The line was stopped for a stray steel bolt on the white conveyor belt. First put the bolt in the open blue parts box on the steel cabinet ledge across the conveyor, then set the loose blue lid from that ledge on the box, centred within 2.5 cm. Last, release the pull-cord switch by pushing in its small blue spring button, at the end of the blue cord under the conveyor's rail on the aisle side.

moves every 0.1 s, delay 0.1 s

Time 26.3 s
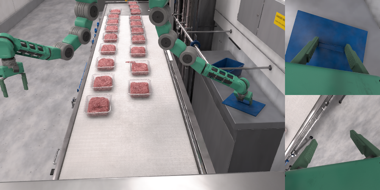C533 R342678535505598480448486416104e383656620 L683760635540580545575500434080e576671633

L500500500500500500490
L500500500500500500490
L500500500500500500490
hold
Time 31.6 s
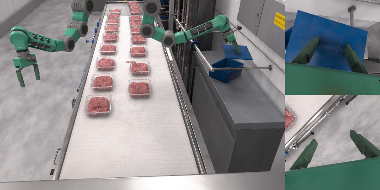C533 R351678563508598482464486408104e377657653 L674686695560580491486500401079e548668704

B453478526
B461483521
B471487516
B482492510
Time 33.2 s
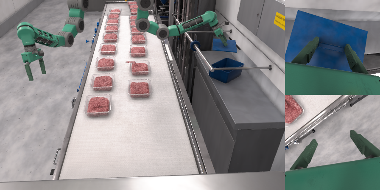C533 R355678578510598482472486405104e372657671 L669694739558580484473500404079e540668739

L514527496500520500500
L514527496500520500500
L513526496499521499500
L512527497499521499500
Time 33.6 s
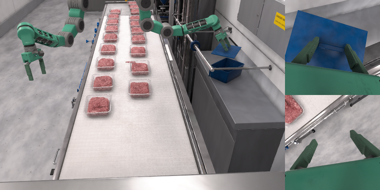C533 R355678578510598482472486405104e372657671 L674705737551580469448500415079e548666742

L512529497500520500500
L512533497500519500500
L508538498500513500500
L503542499
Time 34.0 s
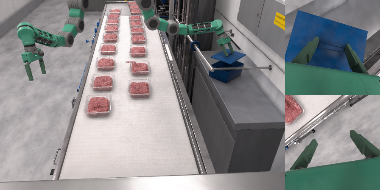C533 R355678578510598482472486405104e372657671 L679717736541580455426500432079e559662746

L499539500501501500500
L500529500
L501518500
L500513500500500500500
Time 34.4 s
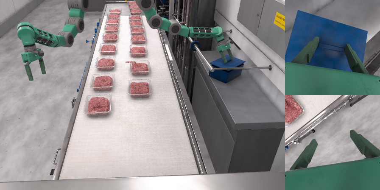C533 R355678578510598482472486405104e372657671 L680731736540580455425500434079e563662747

L499507500
hold
hold
hold
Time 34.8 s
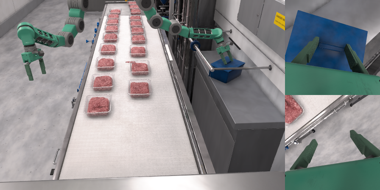C533 R355678578510598482472486405104e372657671 L679733736540580455425500434079e564662747

hold
L500500500
L501500499
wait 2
L500500499
hold
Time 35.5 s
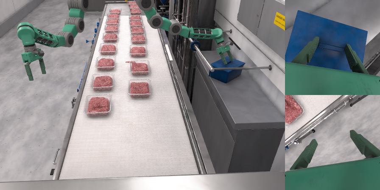C533 R355678578510598482472486405104e372657671 L680733736540580455425500434079e564662747

hold
L500500500500500500514
hold
hold
hold
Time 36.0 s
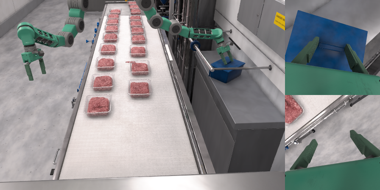C533 R355678578510598482472486405104e372657671 L680733735539580455425500434079e564662747

hold
hold
L499499501
L497490503
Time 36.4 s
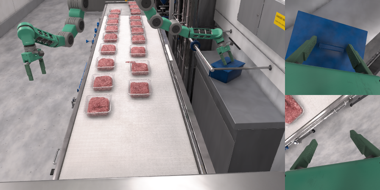C533 R355678578510598482472486405104e372657671 L680733735540580455425500434093e564662747

L494479507
L492466510
L490458510500499500500
L493449505499498499500
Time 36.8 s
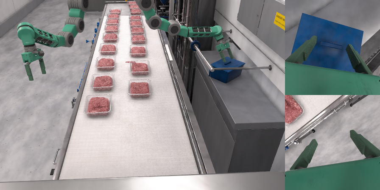C533 R355678578510598482472486405104e372657671 L677726738540580455425500434093e561663747

L496444498498496499500
L499443493497496498500
L501446490497496498500
L502454490497496498500
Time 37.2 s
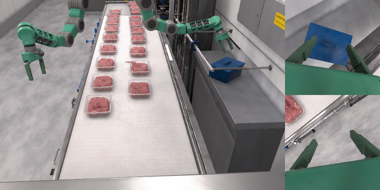C533 R355678578510598482472486405104e372657671 L675705738543578455428500431093e556662747

L503462491497497497500
L502478495
L501491498
hold
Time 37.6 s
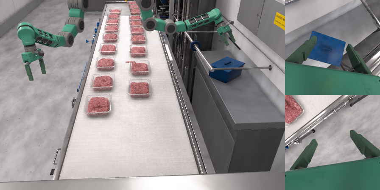C533 R355678578510598482472486405104e372657671 L676690735548575455431500428093e555660746

hold
hold
B498497504
B494492510
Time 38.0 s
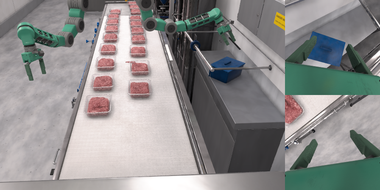C533 R355678578510598482472486405104e372657671 L676690735548575455431500428093e555660746

B489486518
B484480525
B479474533
B475468540
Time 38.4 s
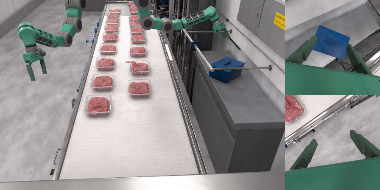C533 R357678577511598483478486404104e370657671 L669690752550575457435500424093e549660754

B471462547
B468457553
B465453558
B463450562
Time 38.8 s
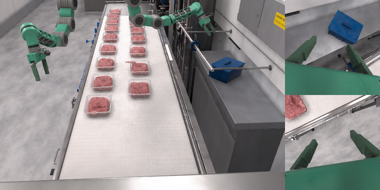C533 R363678577513598485491486401104e363656672 L647690794556575465446500416093e529660778

B460446566
B458442570
B457441572
B456439575
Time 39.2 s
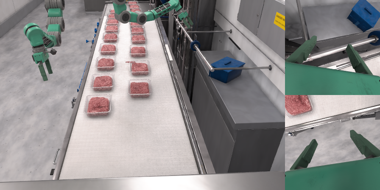C533 R371678579516598488513486402104e350656671 L602690852562575478466500406093e487660813

B456438576
B456438575
B456439575
B456440573
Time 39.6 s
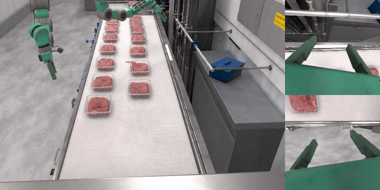C533 R379678581518598491531486406104e341656668 L554690893565575490484500401093e453660831

B458442571
B460445567
B462448564
B464452560
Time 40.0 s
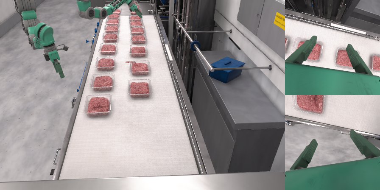C533 R386678585520598495550486414104e331656663 L494690926566575503504500400093e408660845

B467457554
B471462548
B474466542
B479472535
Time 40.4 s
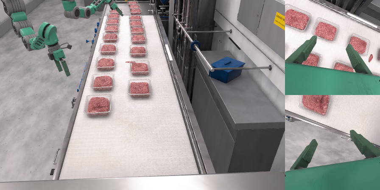C533 R390678590520598499563486424104e323657656 L441690944564575514521500402093e364660850

B483478528
B487484521
B491490513
B496495506
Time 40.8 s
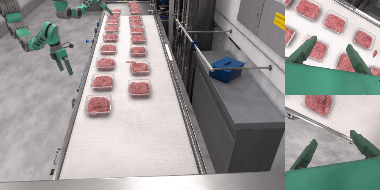C533 R392678592520598500568486428104e321657654 L421690948564575518527500404093e351660849

hold
hold
hold
hold
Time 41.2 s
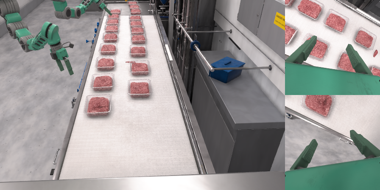C533 R392678592520598500568486428104e321657654 L420690948563575518527500404093e349660849

hold
R498507513501503500460
R495515528501505499460
R492525542502508498460
R491528547503509498500
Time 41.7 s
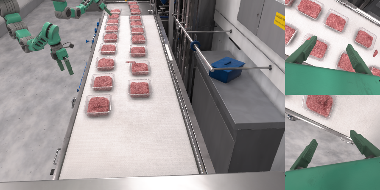C533 R392680596521598500565486426103e319660657 L419690948563575518527500404093e349660849

R491528550503509498460
R491529551503509498460
R491530552503510498460
R490531551503510498460
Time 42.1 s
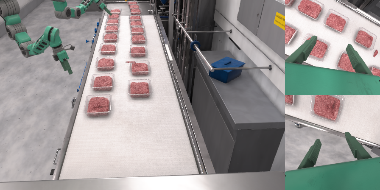C533 R387693618525597500554486417065e307677674 L419690948563575518527500404093e348660849

R491530551503509498460
R490531551503509498460
R490530551503509498460
R490530550503509497466
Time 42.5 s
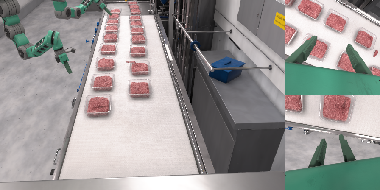C533 R384703636527596500543487411034e298684685 L419690948563575518527500404093e348660849

R490531551503509497500
R489531550502509497500
R489531549502509497500
R489531549502509496500
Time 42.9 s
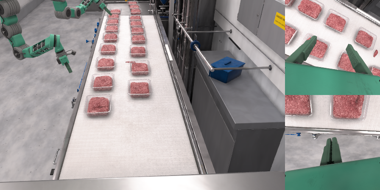C533 R380715655530595499531489406000e282689696 L419690948563575518527500404093e348660849

R489532549502509496500
R489532548502508496500
R488532548502508496500
R488533548502508495500
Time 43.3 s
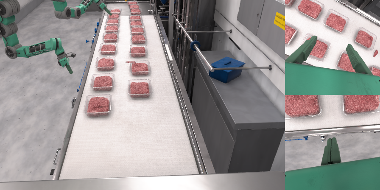C533 R375729677535594497518490402000e261689703 L419690948563575518527500404093e348660849

R487534547502507495500
R486535545502506495500
R485536544502506495500
R484539542502505494500
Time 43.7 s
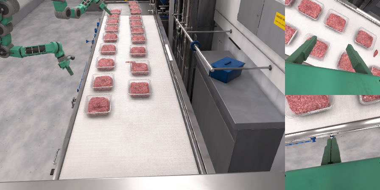C533 R371741693540592495509491401000e251686700 L419690948563575518527500404093e348660849

R483541538503502493500
R481544535503500493500
R481546532503499492500
R482547530503499491500
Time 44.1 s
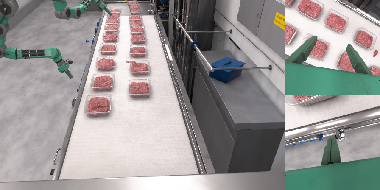C533 R364756708547588496504493400000e243683691 L419690948563575518527500404093e348660849

R483549528503499490500
R485550526503499489500
R487550524504500488500
R489548521504500488500
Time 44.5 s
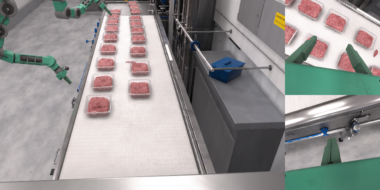C533 R357775720558581499504496400000e244683681 L419690948563575518527500404093e348660849

R491542518503499489500
R494533514503499491500
R497519509
R499508503501500498500
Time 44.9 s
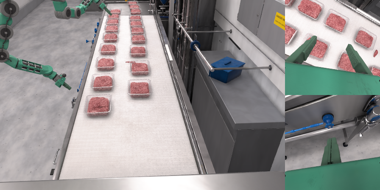C533 R353792727569572503505499400000e254686678 L419690948563575518527500404093e348660849

hold
hold
hold
hold
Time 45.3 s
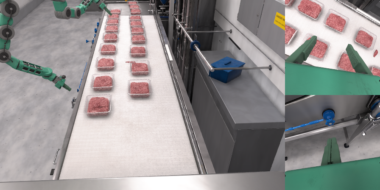C533 R353794728571571503505500400000e255686678 L419690948563575518527500404093e348660849

hold
R501500499
hold
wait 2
R510503500
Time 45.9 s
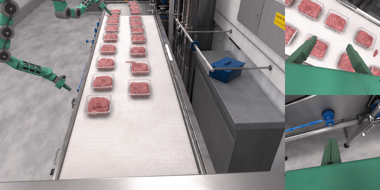C533 R353794727571571503505500400000e255686678 L419690948563575518527500404093e348660849

R520507500
R528507501
R526505501
R521503500
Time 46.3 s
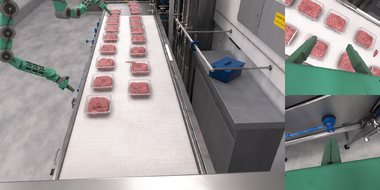C533 R361796727571571503505500400000e257688684 L419690949563575518527500404093e348660849

R516502500
R511501500
R508500500
hold
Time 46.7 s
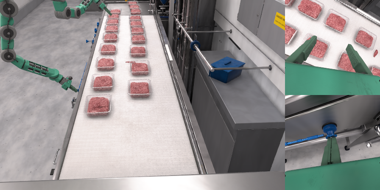C533 R366797727571571503505500400000e261690688 L419690949563575518527500404093e348660849

R506499501
hold
hold
R494497502
R482493503500500500540
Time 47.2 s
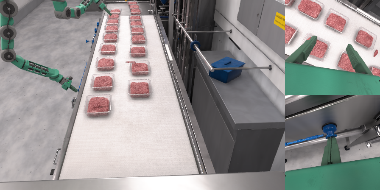C533 R366797727570571503505500400000e261690688 L419690948563575518527500404093e348660849

R470484508500500500540
R464479511500500500540
R467472515500500500540
R474469516500500500540
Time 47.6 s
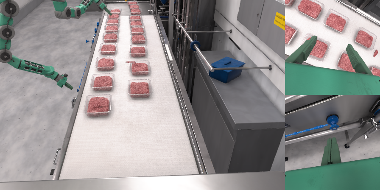C533 R355790731570571503504500400001e256687680 L419690948563575518527500404093e349660849

R482471516501500500540
R486476513500500500540
R492486508500500500540
R497494505500500500540
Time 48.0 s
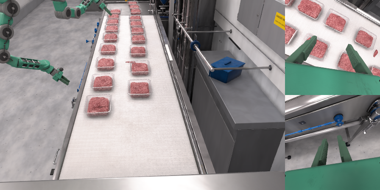C533 R347780736570571503504500400034e257684669 L419690948563575518527500404093e349660849

R500500500500500500540
R501500500500500500540
R500500500500500500540
R500500500500500500540
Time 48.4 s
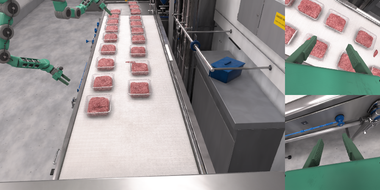C533 R347779737570571503504500400061e258684669 L419690948563575518527500404093e348660849

R500500500500500500538
hold
hold
hold
